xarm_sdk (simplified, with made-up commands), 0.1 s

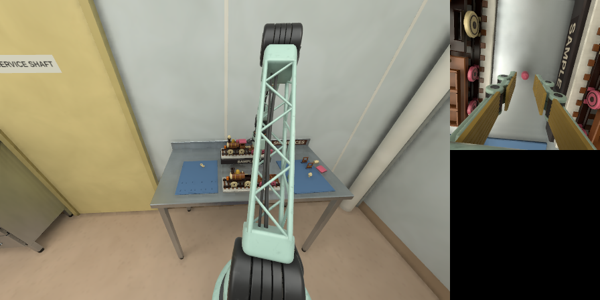R 349 -706 970, 0 0 -100, 63 -78 0, 37. Base. Camera 31 138 1692, 48 -67 -57, -81 -58 0
arm.set_servo_cartesian([348.8, -706.0, 969.6, 179.9, 0.1, 38.9])
arm.set_gripper_position(180)
base.move(0.0, 0.0, 0.0)

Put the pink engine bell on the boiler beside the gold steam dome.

arm.set_servo_cartesian([349.4, -706.7, 951.5, 179.9, 0.1, 38.9])
base.move(0.1, 0.1, 0.0)
